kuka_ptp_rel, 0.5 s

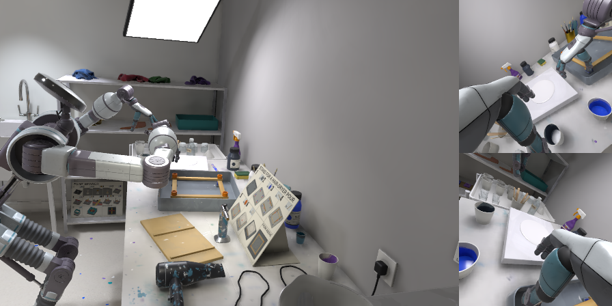R joints 121 17 -77 103 66 -71 35, 694 218 913, 1 0 -100, 62 79 1, 91, tips 21 2 154, 30 113 155, 5 114 154. L joints 47 78 25 124 85 -92 21, 564 464 1046, 0 0 -100, -99 17 0, 119, tips 21 14 152, 30 -130 154, 6 -130 154. Torso joints 275. Base. Camera 422 -1787 1560, 29 92 -27, 96 -28 8

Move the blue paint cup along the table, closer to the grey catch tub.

R: PTP_REL {A1 -0.19, A2 -4.61, A3 -1.33, A4 8.65, A5 -2.16, A6 -2.59, A7 6.84}
R: GRIP(90.9)
L: PTP_REL {A1 0.03, A2 0.04, A3 -0.01, A4 -0.05, A5 0.04, A6 0.02, A7 -0.02}
